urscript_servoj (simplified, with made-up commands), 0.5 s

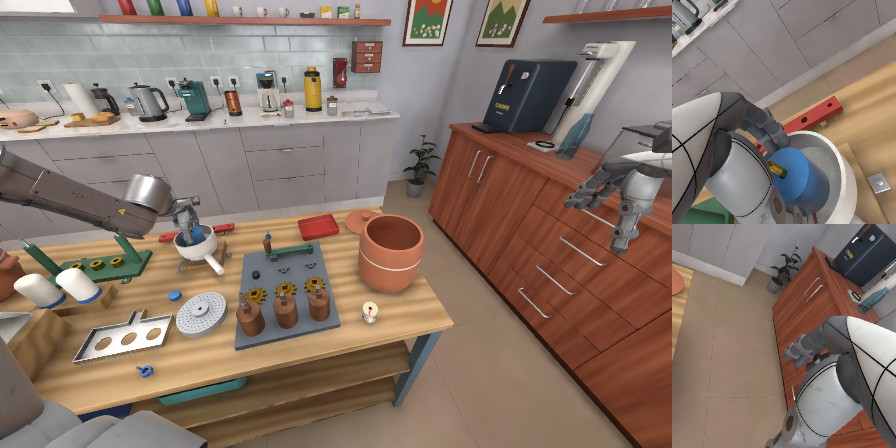R joints 66 76 -28 109 -103 94 -136, 567 -291 372, 0 0 -100, 100 0 0, 104, tips 9 -10 133, 25 112 135, 7 113 135, -11 113 131. L joints -51 130 2 105 42 -24 116, 537 641 129, 0 0 -100, -76 -65 0, 66, tips 12 -10 134, 25 -92 135, 7 -92 135, -11 -43 72. Torso joints 680. Base. Head 18 38. Camera 137 27 611, 75 24 -62, 31 -95 0
right: servoj([1.1459, 1.3312, -0.4916, 1.9075, -1.8045, 1.6375, -2.3814])
right: rq_move(0)
right: set_thumb([0.009, -0.010, 0.133])
right: set_index([0.025, 0.112, 0.135])
right: set_middle([0.007, 0.113, 0.135])
right: set_ring([-0.011, 0.113, 0.131])
left: servoj([-0.8944, 2.2707, 0.0429, 1.8401, 0.7260, -0.4206, 2.0159])
left: rq_move(92)
left: set_thumb([0.012, -0.010, 0.134])
left: set_index([0.025, -0.092, 0.135])
left: set_middle([0.007, -0.092, 0.135])
left: set_ring([-0.011, -0.043, 0.072])
set_torso([0.680])
set_base([0.000, 0.000, 0.0000])
set_head([0.3133, 0.6648])

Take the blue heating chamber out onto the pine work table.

left: servoj([-0.8929, 2.2693, 0.0425, 1.8411, 0.7254, -0.4212, 2.0156])
left: rq_move(125)
left: set_thumb([0.013, -0.017, 0.134])
left: set_index([0.025, -0.084, 0.135])
left: set_middle([0.007, -0.085, 0.135])
left: set_ring([-0.011, -0.043, 0.071])
set_base([0.000, 0.000, -0.0003])
